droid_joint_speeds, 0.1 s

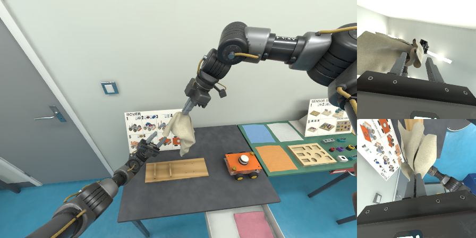R joints 110 25 -100 94 -61 24 69, 565 -74 1289, 3 43 -90, -99 -12 -10, 2. L joints 36 4 -48 35 7 90 152, 588 46 1118, 14 -66 74, 1 75 66, 48. Torso joints 937. Base. Head -5 42. Camera 134 -7 1639, 74 -6 -67, -9 -100 0

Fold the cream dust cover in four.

[0.00, 0.00, 0.00, 0.00, 0.00, 0.00, 0.00, 1.00, 0.00, 0.00, -0.01, 0.02, 0.00, -0.02, 0.00, 0.56, 0.000, 0.000, 0.000, 0.00, 0.00, 0.00]
